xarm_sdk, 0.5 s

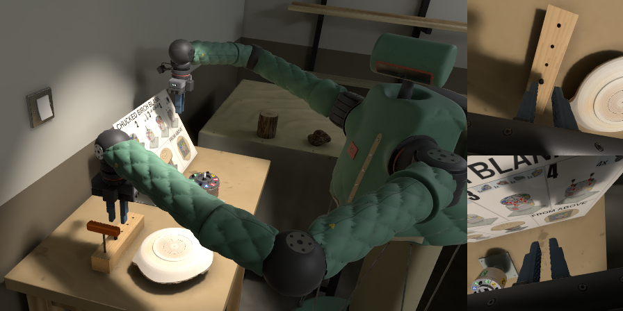R 707 -358 241, 0 0 -100, -43 -90 0, 14. L 900 119 111, -1 -1 -100, -93 36 1, 22. Camera 823 977 739, -22 -87 -45, -98 20 10
right.set_servo_cartesian([707.1, -358.2, 240.6, 179.7, 0.2, -25.5])
right.set_gripper_position(108)
left.set_servo_cartesian([900.0, 118.7, 110.5, 179.7, -0.5, -110.8])
left.set_gripper_position(168)

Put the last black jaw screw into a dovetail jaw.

right.set_servo_cartesian([706.7, -358.5, 241.0, 179.8, 0.1, -25.5])
left.set_servo_cartesian([908.4, 124.9, 96.6, 179.9, -0.2, -114.5])
